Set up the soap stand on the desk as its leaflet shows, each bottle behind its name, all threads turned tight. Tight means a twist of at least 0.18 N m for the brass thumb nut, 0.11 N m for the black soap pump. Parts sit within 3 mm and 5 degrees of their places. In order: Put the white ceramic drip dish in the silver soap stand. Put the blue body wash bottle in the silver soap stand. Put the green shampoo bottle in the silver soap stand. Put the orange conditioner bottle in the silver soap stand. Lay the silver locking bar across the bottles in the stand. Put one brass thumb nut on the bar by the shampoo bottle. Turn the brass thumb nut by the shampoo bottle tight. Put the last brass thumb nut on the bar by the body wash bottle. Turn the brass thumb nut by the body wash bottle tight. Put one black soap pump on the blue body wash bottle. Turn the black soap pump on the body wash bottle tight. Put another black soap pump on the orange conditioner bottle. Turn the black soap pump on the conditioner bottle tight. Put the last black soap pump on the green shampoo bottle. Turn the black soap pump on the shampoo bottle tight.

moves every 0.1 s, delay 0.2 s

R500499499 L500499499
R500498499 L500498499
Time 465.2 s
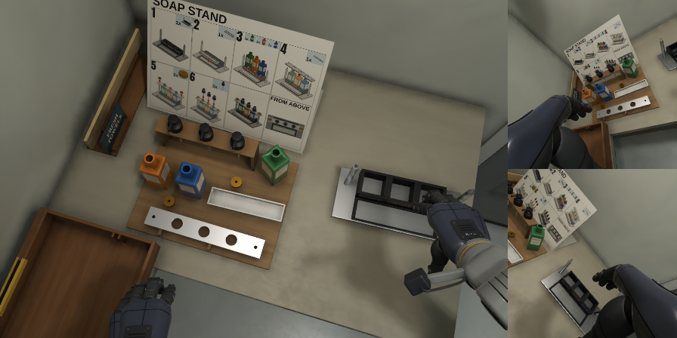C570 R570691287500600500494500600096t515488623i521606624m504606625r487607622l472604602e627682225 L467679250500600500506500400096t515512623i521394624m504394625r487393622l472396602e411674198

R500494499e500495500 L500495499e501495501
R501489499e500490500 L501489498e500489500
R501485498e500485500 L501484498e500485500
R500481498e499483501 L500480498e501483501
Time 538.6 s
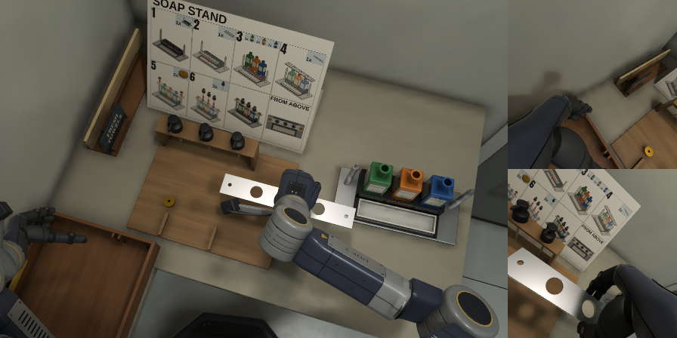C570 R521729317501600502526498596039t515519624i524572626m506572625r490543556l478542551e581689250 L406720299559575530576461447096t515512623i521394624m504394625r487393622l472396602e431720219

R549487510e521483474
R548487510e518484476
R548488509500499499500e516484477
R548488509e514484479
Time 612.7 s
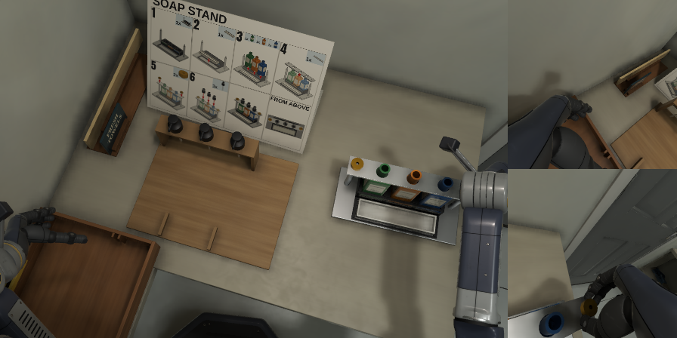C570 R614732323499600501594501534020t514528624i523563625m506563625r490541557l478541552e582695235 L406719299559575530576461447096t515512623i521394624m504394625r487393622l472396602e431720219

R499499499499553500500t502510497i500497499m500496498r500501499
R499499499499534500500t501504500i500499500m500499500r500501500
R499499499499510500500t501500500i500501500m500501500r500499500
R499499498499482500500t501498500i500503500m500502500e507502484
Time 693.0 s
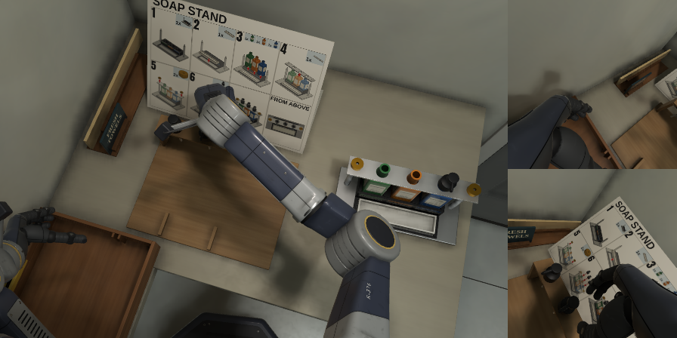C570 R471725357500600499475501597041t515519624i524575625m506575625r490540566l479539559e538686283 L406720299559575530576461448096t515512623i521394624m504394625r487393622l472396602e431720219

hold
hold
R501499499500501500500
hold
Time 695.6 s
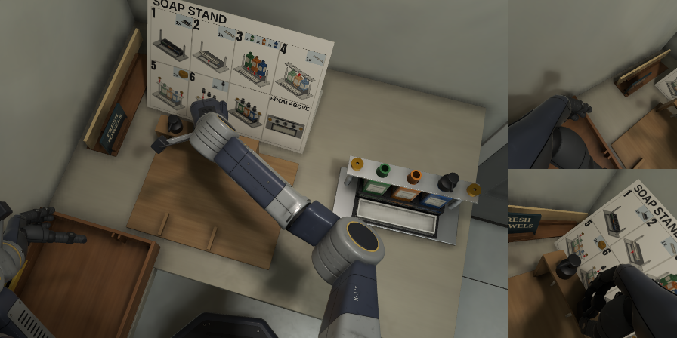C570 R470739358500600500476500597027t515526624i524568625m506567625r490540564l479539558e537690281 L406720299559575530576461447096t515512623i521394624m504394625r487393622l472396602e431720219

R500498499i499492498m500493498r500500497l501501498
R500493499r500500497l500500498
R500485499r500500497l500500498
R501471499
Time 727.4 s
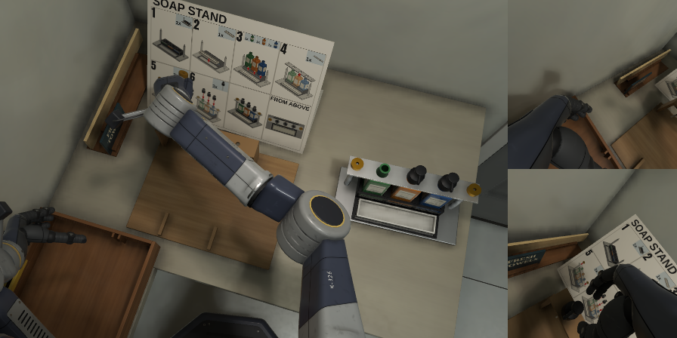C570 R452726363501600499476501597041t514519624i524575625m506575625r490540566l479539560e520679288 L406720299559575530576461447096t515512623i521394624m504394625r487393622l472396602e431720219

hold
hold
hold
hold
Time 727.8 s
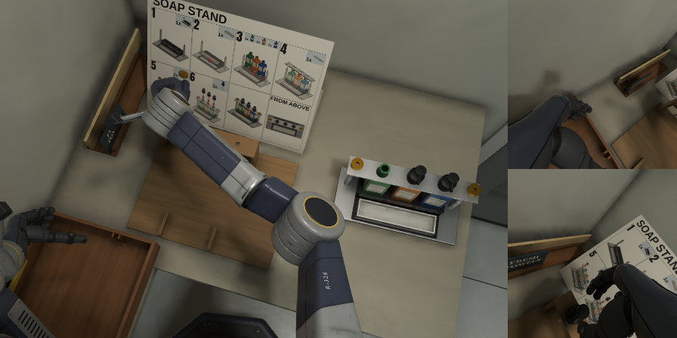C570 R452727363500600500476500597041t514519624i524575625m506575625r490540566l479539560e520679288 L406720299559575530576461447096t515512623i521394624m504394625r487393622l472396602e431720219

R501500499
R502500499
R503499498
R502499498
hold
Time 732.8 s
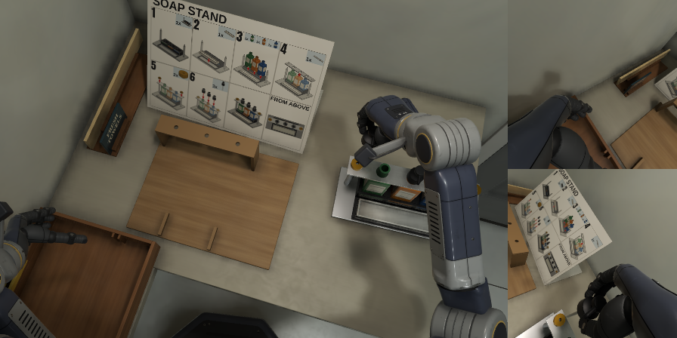C570 R559700336500600500472500596026t515525624i524566625m506566625r489543556l478542551e582690247 L406719299559575530576461447096t515512623i521394624m504394625r487393622l472396602e431720219

R510509496
R503507498
R500503499
R499501499
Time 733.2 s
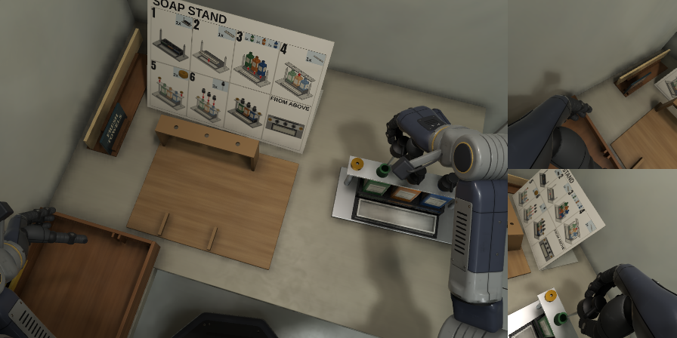C570 R568705334500600500471500596026t515525624i524566625m506566625r489543556l478542551e582692243 L406719299559575530576461447096t515512623i521394624m504394625r487393622l472396602e431720219

hold
R499500499
hold
hold
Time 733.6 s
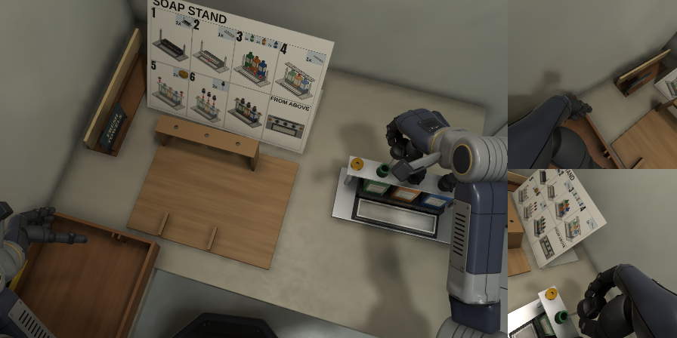C570 R568706334500600500471500596026t515525624i524566625m506566625r489543556l478542551e582692243 L406719299559575530576461447096t515512623i521394624m504394625r487393622l472396602e431720219

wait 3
R498499499
R497499499
Rt500514497
hold
hold
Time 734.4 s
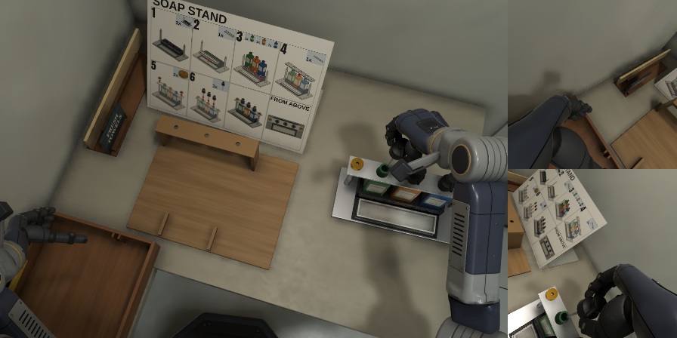C570 R567706334500600500471500596026t515525624i524566625m506566625r489543556l478542551e582692243 L406719299559575530576461447096t515512623i521394624m504394625r487393622l472396602e431720219

R499502499501498500500
R498506498502497500500
R498513498501497500500
R499520498
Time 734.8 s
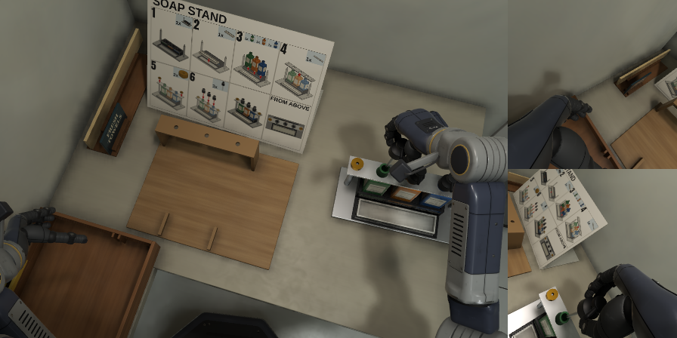C570 R567707334500600501469499595026t514525624i524566625m506566625r489543556l478542551e581693242 L406719299559575530576461447096t515512623i521394624m504394625r487393622l472396602e431720219

R500524499
R499526499e493510491
R499525499e494509491
R500523498
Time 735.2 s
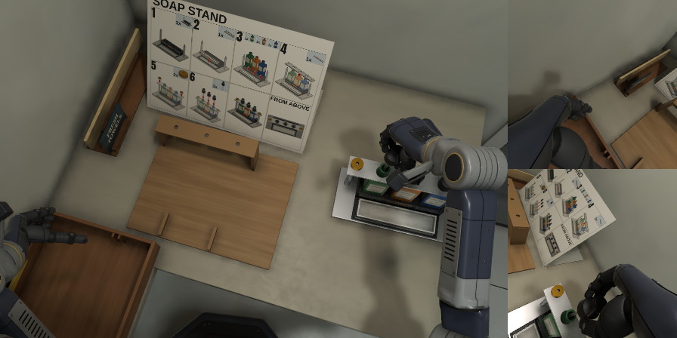C570 R567716334500600501467499594026t514525624i524566625m506566625r489543556l478542551e578698239 L406719299559575530576461447096t515512623i521394624m504394625r487393622l472396602e431720219

R500517499
R499510499
R499507499
R500506499
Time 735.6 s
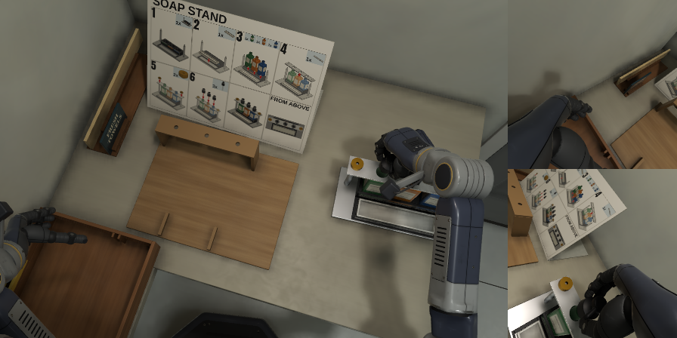C570 R567725333500600501467499594026t514525624i524566625m506566625r489543556l478542551e576701237 L406719299559575530576461447096t515512623i521394624m504394625r487393622l472396602e431720219

R499506499
R499505499
R499504499
R500504499t502515497
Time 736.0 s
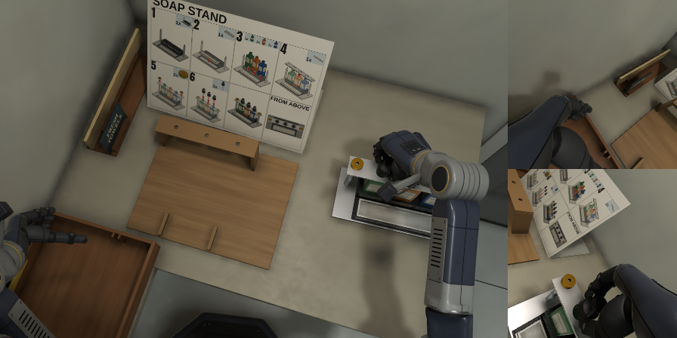C570 R567728333500600501467499594026t514525624i524566625m506566625r489543556l478542551e575702236 L406719299559575530576461447096t515512623i521394624m504394625r487393622l472396602e431720219

hold
hold
R500500500499506500500
R500500500499514500500
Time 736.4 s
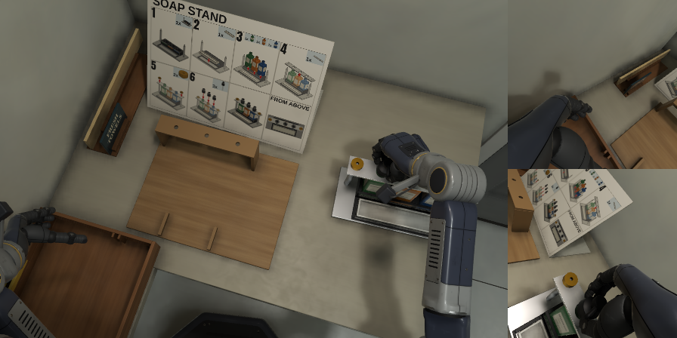C570 R567730333500600501467499594026t514525624i524566625m506567625r489543556l478542551e574703236 L406719299559575530576461447096t515512623i521394624m504394625r487393622l472396602e431720219

R500500500499524500500
R500500499499534500500
R499500499500543500500
R499500499500550500500e483509510
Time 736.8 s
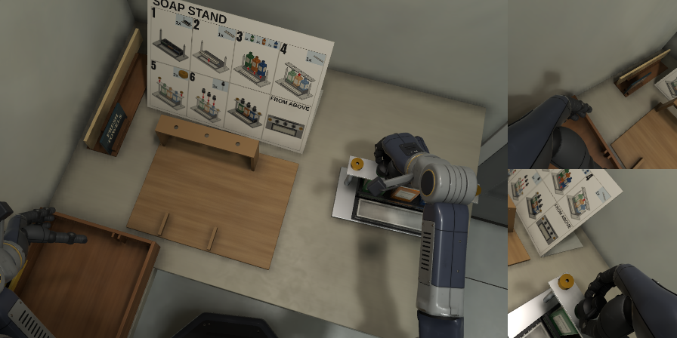C570 R567730334500600499494501600026t514525625i524566625m506567625r489543556l478542551e570706236 L406719299559575530576461447096t515512623i521394624m504394625r487393622l472396602e431720219

R499500499500552500500
R499500499500552499500
R499500499500552499500e488493536
R499500500500552499500
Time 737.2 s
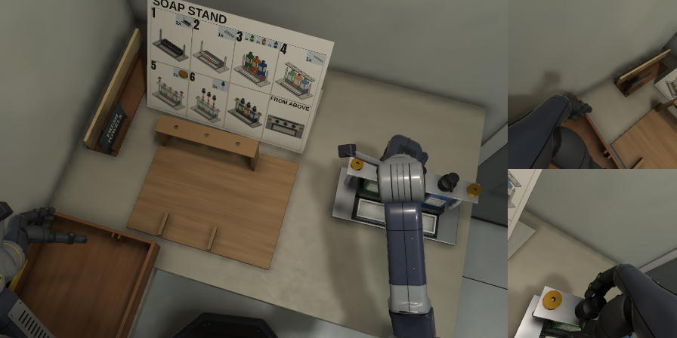C570 R567730334499600500564501577026t514525625i524566625m506567625r489543556l478542551e563708243 L406719299559575530576461447096t515512623i521394624m504394625r487393622l472396602e431720219

R499500500500552500500
R499500499499549500500t502511497i499495499m500495498
R498500499499530500500t501504499i500498499m500498499
R498500499499507499500t500499500i500501500m500501500e500495507
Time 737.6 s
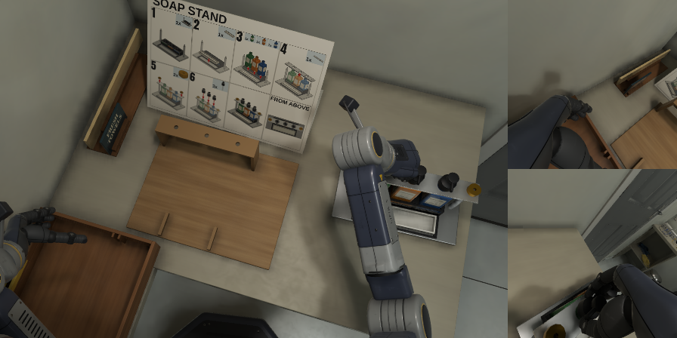C570 R567730334499600501600501509026t514525625i524566625m506567625r489543556l478542551e556703260 L406719299559575530576461447096t515512623i521394624m504394625r487393622l472396602e431720219

R500500498500483500500t500498500i500502500m500502500
R501500498500464501500t500497500i500503500m500503500
R500500498500456500500t500496500i500504500m500504500
R499499499500455500500e513511465
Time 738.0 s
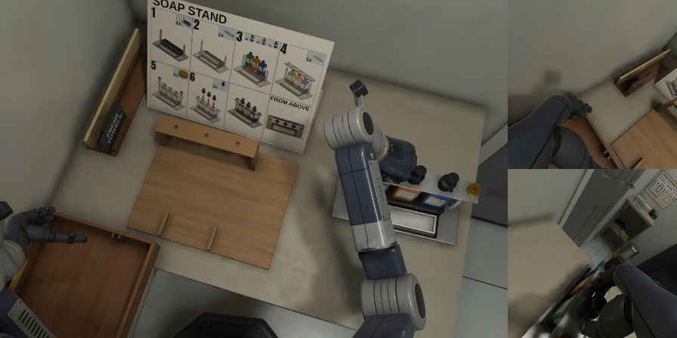C570 R567730334500600500599500511030t514523624i524569625m506569625r489543556l478542551e559704256 L406720299559575530576461447096t515512623i521394624m504394625r487393622l472396602e431720219

R499499500500455500500t500498500r500498502l500499501
R500499499501455500500t501500500r500498506l501498505
R500499499501456500500r500500505l500499504e512502473
R500499499500456500500r500500503l501498504
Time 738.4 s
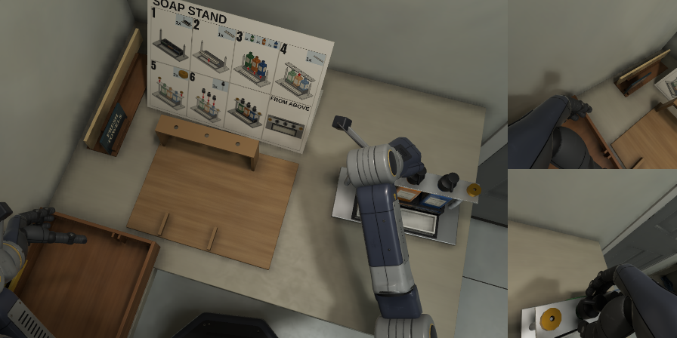C570 R567730334500600499569501572037t514520624i524572625m506572625r490541557l478541552e563709241 L406719299559575530576461447096t515512623i521394624m504394625r487393622l472396602e431720219

R500499499500455501500t500501500r500500502l501498503
R500499499501458501500t500505500i500496500m500496500r500499505l501499504
R501499499501475501500t500505500m500495500
Rt500505500i500496500m500495500
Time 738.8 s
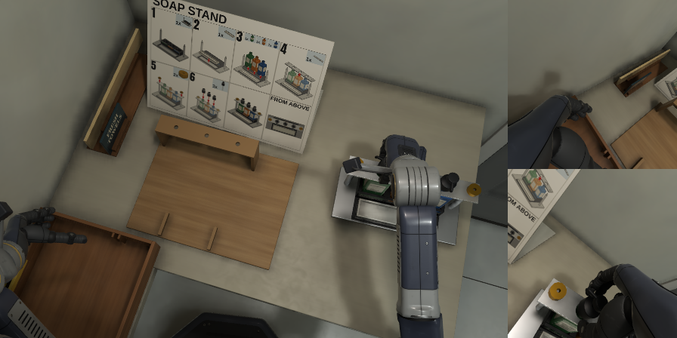C570 R567730334500600499509501600036t515521624i524572625m506572625r490541562l479538557e570706235 L406719299559575530576461447096t515512623i521394624m504394625r487393622l472396602e431720219

R499499499500499500500t500505500i500495500m500495500
R499499499t500502500i500499500m500499500
Rt500508498i499497499m500497498r500500499l500501499
Rt501514496i499495498m500495497r500500497l501500497
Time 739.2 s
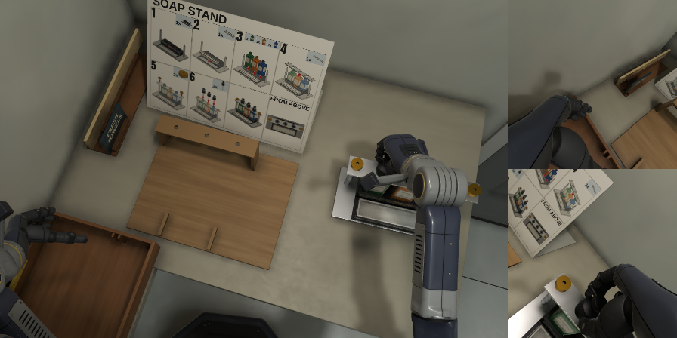C570 R567730334500600500494500600028t515525625i524568626m506567626r490540566l479539560e571705235 L406719299559575530576461447096t515512623i521394624m504394625r487393622l472396602e431720219

R500500499500503500500t501515496i499494498m500493497l501500497
R499499499500519500500i499493498m500492497r500500497l501501497
R499499499500536500500m499492498r500500497l501500497e488507505
R499499500500543500500l500500498
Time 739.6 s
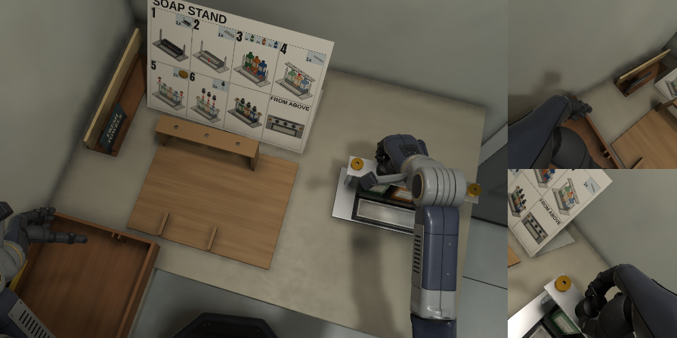C570 R567730333500600500506500600026t515526624i524568625m507568625r490540563l479539556e569707235 L406719299559575530576461447096t515512623i521394624m504394625r487393622l472396602e431720219

R499499500500545500500r500501497l500500498
R499499500500546499500
R499499499500546499500r500501497l500501498e491494530
R500499499500545499500
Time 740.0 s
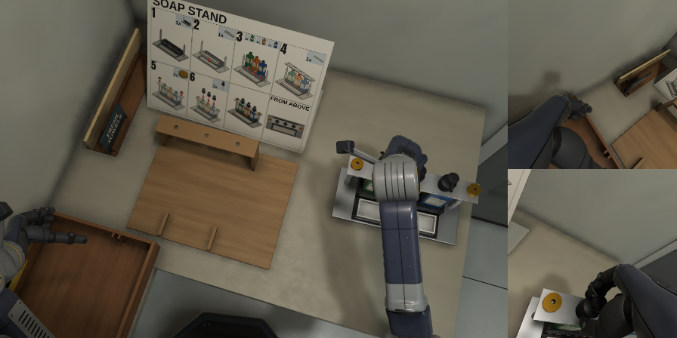C570 R567730334499600500567501574026t515526624i523567625m506567625r490541559l479540554e563709242 L406719299559575530576461447096t515512623i521394624m504394625r487393622l472396602e431720219

R500499500500545500500
R499499499500545500500r500501498l500501499
R499499499499542499500t501511497i500495499m500495498r500501499
R499499499499526499500t500504500i500498500m500498500
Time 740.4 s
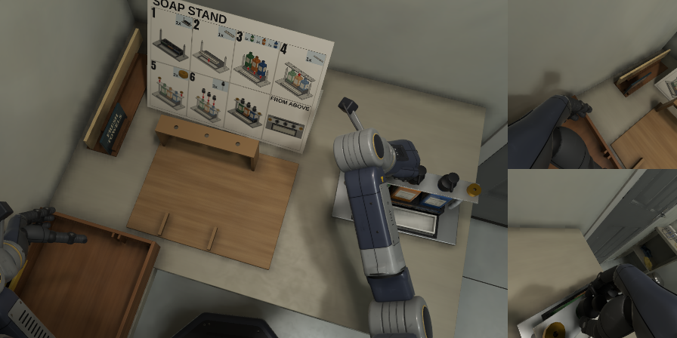C570 R567730334499600500599501514026t515526624i523567625m506567625r490541557l478541552e558704257 L406719299559575530576461447096t515512623i521394624m504394625r487393622l472396602e431720219

R499499499500509500500t500499500i500501500m500501500r500499501l500499501
Rt500498500i500502500m500502500
R500500499500499500500t500497500i500503500m500503500
R500500499t500496500i500504500m500504500
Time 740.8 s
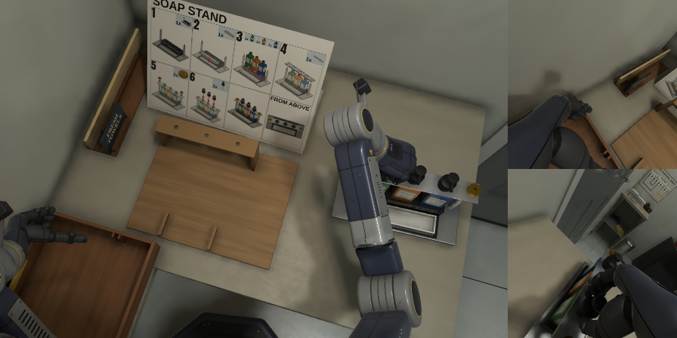C570 R567730334500600500600500490030t514524625i524569625m506569626r490541557l478540552e555702263 L406719299559575530576461447096t515512623i521394624m504394625r487393622l472396602e431720219

Rt500492500i500508500m500508500r500500502l500500502
Rt501493500i500506500r500499506l501500503
hold
Ri500501500m501504500r500500504l501498503
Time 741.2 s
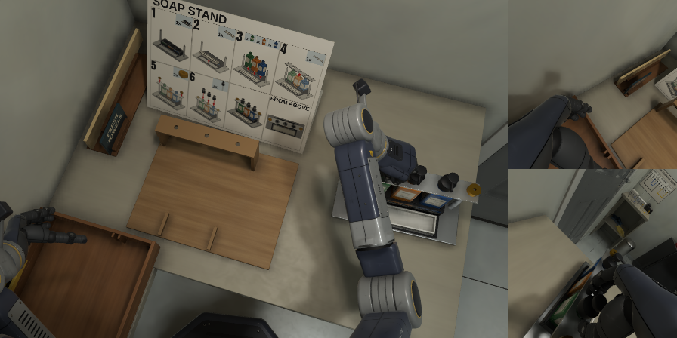C570 R567730334500600500600500491043t514518625i524577625m506575626r490540560l478540554e555702263 L406720299559575530576461447096t515512623i521394624m504394625r487393622l472396602e431720219

R501499499500496500500r500500502l501498503
R501499499500477500500r500500502e512506483
R501500499500457501500m501503499r500500502l500500502
R501500498500448501500
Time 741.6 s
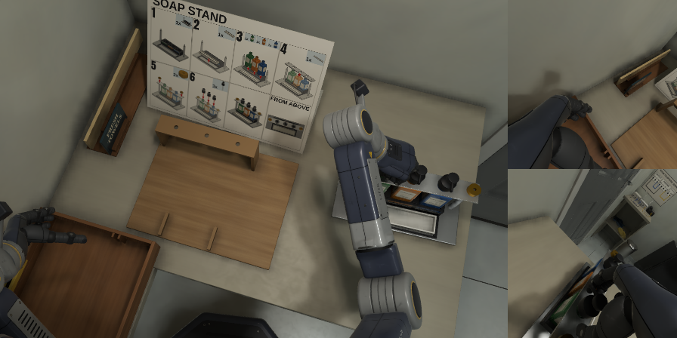C570 R567730334500600499600500506047t515516625i524577625m507578625r490540565l479538558e557703259 L406720299559575530576461447096t515512623i521394624m504394625r487393622l472396602e431720219

R500499498501446500500m500499500e515512457
R499499499501445500500l500501501
R499499499500445501500
R499499499500446501500
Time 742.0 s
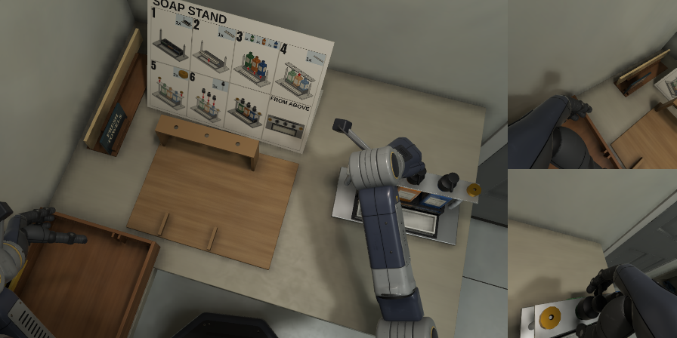C570 R567730333500600499564501577047t515516625i524577625m507579625r490540566l479539559e564708242 L406719298559575530576461447096t515512623i521394624m504394625r487393622l472396602e431720219

R500499500501446501500e522489486
R500499500501446501500
R501499499501446501500t500504500i500496500m500496500
R500499499501446501500t500505500i500495500m500495500
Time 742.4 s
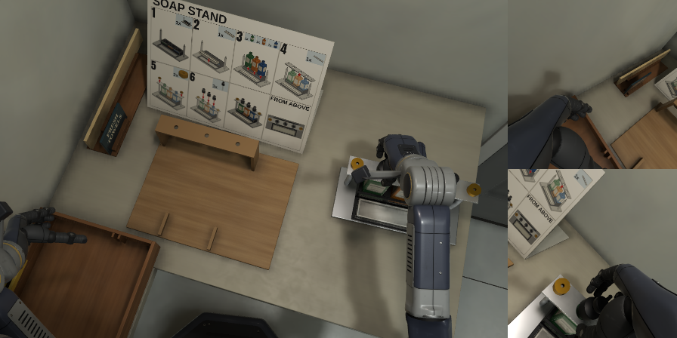C570 R567730334501600499486502599047t515516625i524577625m507578625r490540566l479539560e573704236 L406719299559575530576461447096t515512623i521394624m504394625r487393622l472396602e431720219

R500498499501446501500t500505500m500495500
R499498499500445501500t500505499m499498500
R499498500500449501500t500509498i499496499m499496499r500500497l500500497
R499498500501469501500t501513497i499494499m500494498l501500497
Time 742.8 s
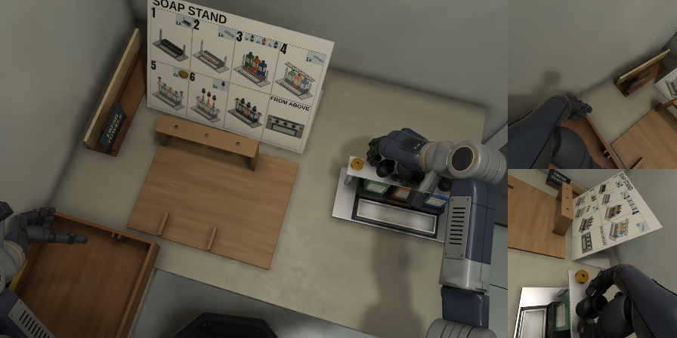C570 R567730333501600499417501556037t515521624i524573625m507573625r490540566l479539560e580692248 L406719299559575530576461447096t515512623i521394624m504394625r487393622l472396602e431720219

Rt500497500i500498500m500497500r500500501l500500501
R499499498t499494501i500502501m500497501
Rt500501500i500501500m500500501r500500502l500500501
Rt501510499i500497499m500498499r500501498l501500498
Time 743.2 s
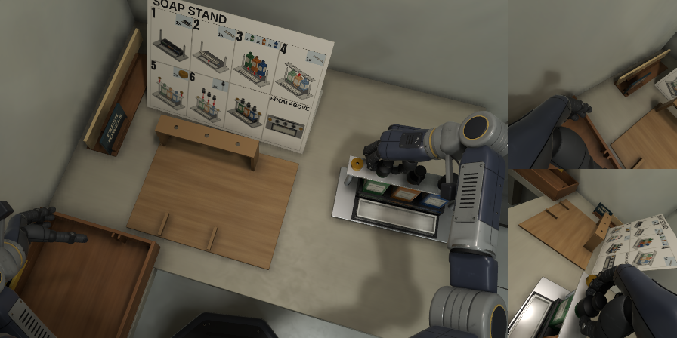C570 R567730334499600500405499532032t515523624i523570625m506569625r490540565l478539559e580687254 L406719299559575530576461447096t515512623i521394624m504394625r487393622l472396602e431720219

Rt501515497i500493499m500496498r500500497
Rt500507499i500497500m500497499r500500497l501500497
Rt500504499i500498500m500496499r500500497
R499500499500512499500t500506499i499497500m500495499r500500497l500500498e503505490
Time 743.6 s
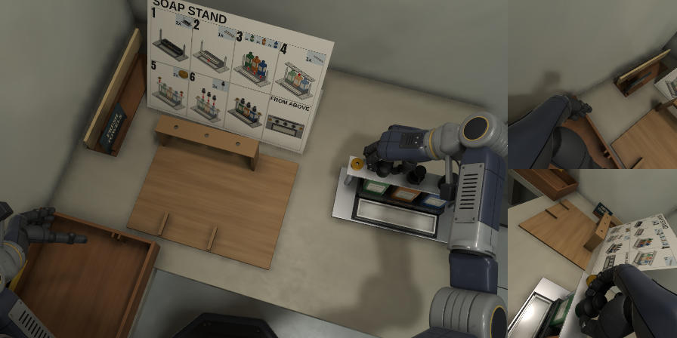C570 R567730334500600500405500532026t516527623i524568625m506569625r490540563l479539557e580687254 L406719299559575530576461447096t515512623i521394624m504394625r487393622l472396602e431720219

R500500499500534499500t500507499r500500497l500500498
R500500499500549500500t500509498i499496499m500495498r500500497l500500498
R499500499500554500500t500511498l500501498
R499500499500554500500t501512497i500495499m500494498r500501498l500501498
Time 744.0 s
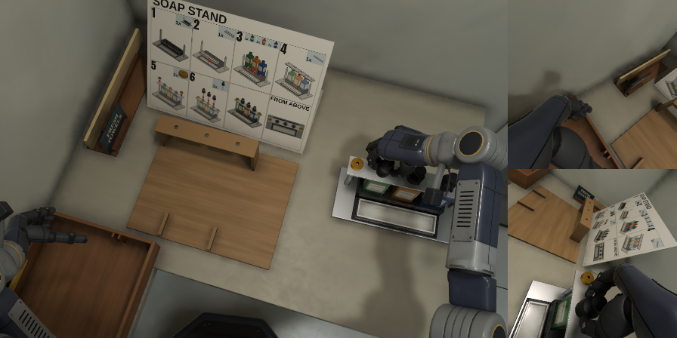C570 R567730333500600499428501570026t515526624i523568625m506568625r491540560l479539554e580694244 L406719299559575530576461447096t515512623i521394624m504394625r487393622l472396602e431720219

R499500500501554500500l500501498
R499500500500554500500t501512497i499494499m500493498r499501498e480520491
R499500500500554500500l500501499
R499500500500554499500
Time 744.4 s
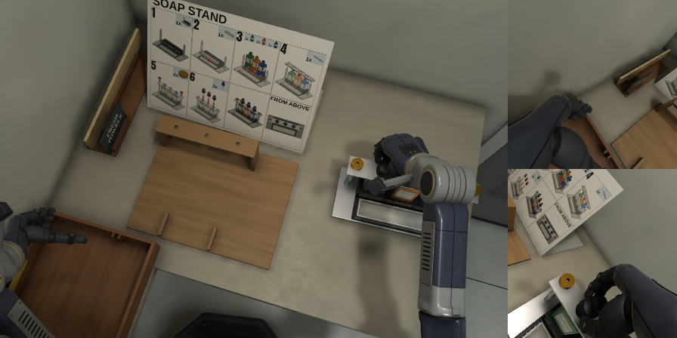C570 R567730333500600499503501600026t515527624i524567625m506568625r490541557l479541552e572705235 L406719299559575530576461447096t515512623i521394624m504394625r487393622l472396602e431720219

R500500499500555499500t502513497r500502499l500501499e484503524
R500500499499555500500
R500500499499554500500
R500500499499554499500
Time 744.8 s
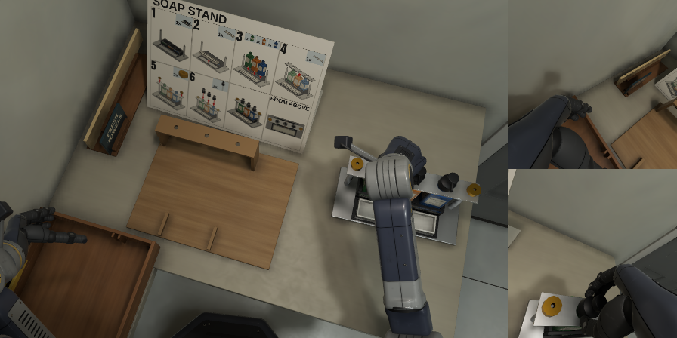C570 R567730334499600500576501565026t515527624i523567625m507568625r490543556l478542551e564708244 L406719299559575530576461447096t515512623i521394624m504394625r487393622l472396602e431720219

R500500499499555499500e484481547
R499500499499543500500t501507498i500497499m500497499
R499500499499520500500t499500500i500500501m500499500
R499499498499505500500t500499500i500502500m500502500
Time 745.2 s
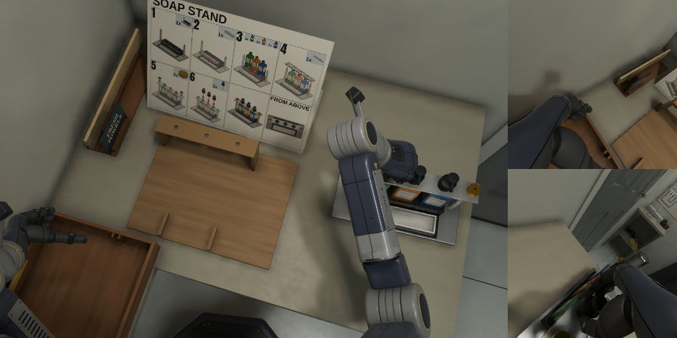C570 R567730334500600501600500495026t515527624i524567625m507568625r490543556l478542551e557702261 L406720299559575530576461447096t515512623i521394624m504394625r487393622l472396602e431720219

R500499498t500497500i500503500m500503500
Rt501497500i500504500m500504500
Rt500492500i500508500m500508500r500499502l500499501
R499500499500487500500m500509500r500497503l501497503
